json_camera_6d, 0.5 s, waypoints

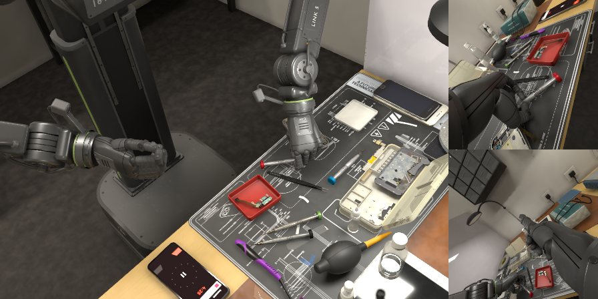R -98 -19 741, 87 -41 27, 49 69 -54, 0, tips 54 81 67, 19 49 74, 4 50 78, -10 46 74, -25 43 64. L 156 30 970, 5 66 75, -16 -73 66, 0, tips 15 -29 90, 16 -45 92, 6 -37 53, -9 -35 47, -18 -35 43. Base. Camera 763, -11 -65 -75
{"right": {"position": [-0.098, -0.019, 0.741], "rotation": [-0.031, -0.605, -0.796, 0.489, 0.685, -0.540], "gripper": 0.000, "thumb": [0.054, 0.081, 0.067], "index": [0.019, 0.049, 0.074], "middle": [0.004, 0.050, 0.078], "ring": [-0.010, 0.046, 0.074], "little": [-0.025, 0.043, 0.064]}, "left": {"position": [0.156, 0.030, 0.970], "rotation": [-0.986, 0.156, -0.067, -0.161, -0.735, 0.659], "gripper": 0.000, "thumb": [0.015, -0.029, 0.090], "index": [0.016, -0.045, 0.092], "middle": [0.006, -0.037, 0.053], "ring": [-0.009, -0.035, 0.047], "little": [-0.018, -0.035, 0.043]}, "base": [0.000, 0.000, 0.000]}

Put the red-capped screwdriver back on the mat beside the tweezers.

{"right": {"position": [-0.098, -0.019, 0.741], "rotation": [-0.030, -0.606, -0.795, 0.489, 0.685, -0.540], "gripper": 0.000, "thumb": [0.054, 0.081, 0.067], "index": [0.019, 0.049, 0.074], "middle": [0.004, 0.050, 0.078], "ring": [-0.010, 0.046, 0.073], "little": [-0.025, 0.043, 0.064]}, "left": {"position": [0.156, 0.030, 0.970], "rotation": [-0.985, 0.157, -0.067, -0.161, -0.735, 0.659], "gripper": 0.002, "thumb": [0.015, -0.026, 0.090], "index": [0.016, -0.047, 0.092], "middle": [0.006, -0.037, 0.053], "ring": [-0.009, -0.035, 0.047], "little": [-0.018, -0.035, 0.042]}, "base": [0.000, 0.000, 0.000]}
